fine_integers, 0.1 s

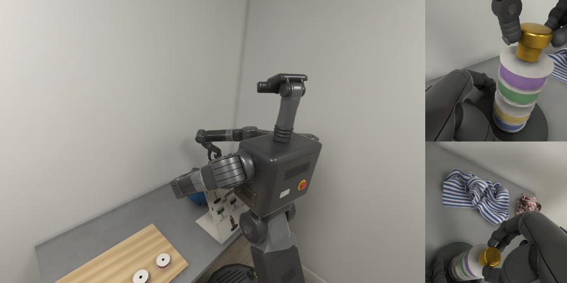R 550 -96 161, 0 0 -100, -20 -98 0, 26, tips 15 25 125, 24 67 126, 6 67 125, -10 41 66, -22 39 60. L 554 -75 28, -5 -67 -74, -99 14 -6, 89, tips 15 5 124, 24 -99 126, 7 -99 125, -10 -40 66, -21 -39 59. Base. Camera -401 576 828, 75 -52 -41, -54 -84 6
54957,-9580,16090,-31227,3152,13,2642,1490,2524,12478,2374,6664,12608,640,6668,12545,-994,4053,6596,-2165,3873,5965,55361,-7485,2782,16372,-19341,7000,8874,1518,493,12425,2393,-9878,12553,661,-9883,12509,-1010,-4000,6591,-2104,-3915,5923,0,0,0

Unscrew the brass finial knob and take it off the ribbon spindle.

55125,-9613,16022,-31330,-2088,36,931,1598,4060,11974,2269,6049,12309,630,6247,12245,-994,4052,6347,-2068,3969,5764,55346,-7382,2374,16384,-19447,7043,7362,812,115,12397,2416,-9850,12532,587,-9843,12527,-1016,-4009,6556,-2072,-3914,5926,3,1,0
